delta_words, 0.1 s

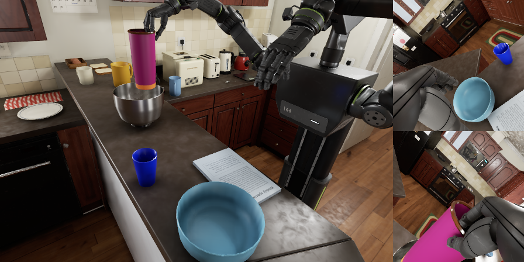R -143 130 840, -22 96 -17, -78 -27 -56, 0, tips 14 33 104, 17 44 106, 4 41 102, -11 41 102, -23 52 91. L 185 156 501, 0 100 0, 82 0 58, 81, tips 13 10 103, 18 -89 104, 3 -89 105, -11 -90 102, -24 -88 86. Camera 1609, 3 52 85, 100 -5 0

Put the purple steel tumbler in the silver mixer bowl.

R left 32 down 17 away 28 tipleft 1t502533480i498478488m500496498r501494497l501500500 L right 0 tipaway 0
